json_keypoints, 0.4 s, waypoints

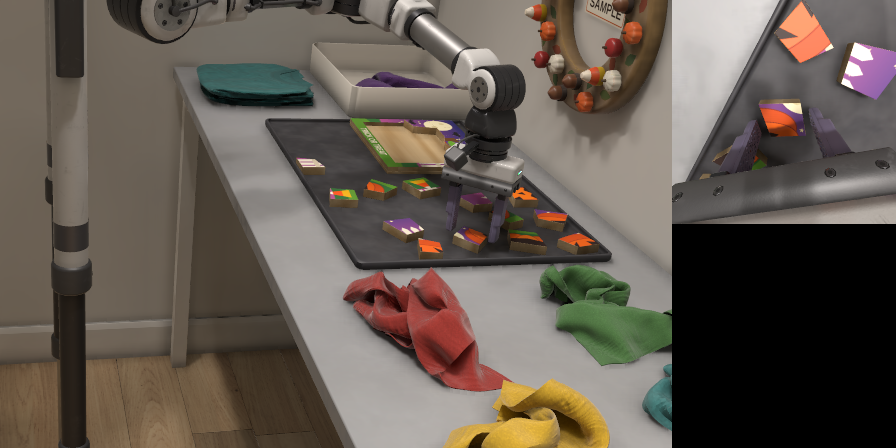R 715 -208 34, 0 -1 -100, -74 68 0, 59. Base. Camera 53 -1532 663, 29 87 -41, 96 -27 11
{"arm": {"points": [714.6, -207.2, 153.8, 743.4, -234.5, 33.9, 685.7, -181.3, 33.6]}, "base": [0.0, 0.0, 0.000]}

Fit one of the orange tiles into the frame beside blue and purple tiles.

{"arm": {"points": [714.5, -207.3, 148.4, 735.8, -227.5, 28.6, 693.4, -188.5, 28.3]}, "base": [-0.6, 0.3, 0.000]}
